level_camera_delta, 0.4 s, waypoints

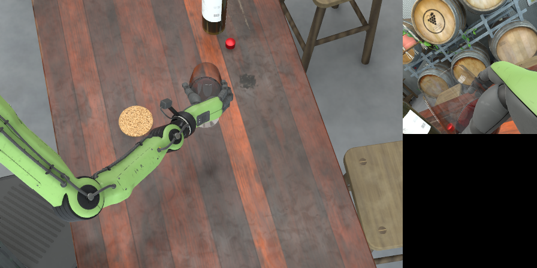R 19 1538 866, -2 41 91, 100 0 2, 85, tips 14 -10 124, 21 89 125, 3 91 125, -13 87 122. Camera 1750, 0 90 43, 100 0 0

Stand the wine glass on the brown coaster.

R351510505500463500485t500522504i500484499m501488499r500496500
